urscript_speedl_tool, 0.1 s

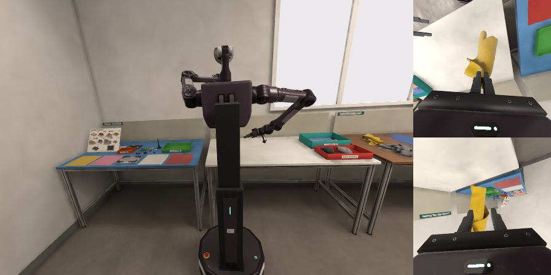R 328 442 1416, -72 40 56, -61 0 -79, 40. L 134 206 1586, 13 97 21, -86 0 52, 5. Base. Camera 1512, -2 29 96, 100 6 0

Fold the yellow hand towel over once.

speedl(in_tool([0.001, -0.004, 0.003, 0.00, 0.00, 0.00]), a=5) # right
rq_move(163) # right
speedl(in_tool([-0.004, 0.003, 0.004, 0.02, -0.01, 0.00]), a=5) # left
rq_move(254) # left
set_base([0.048, -0.097, 0.00])
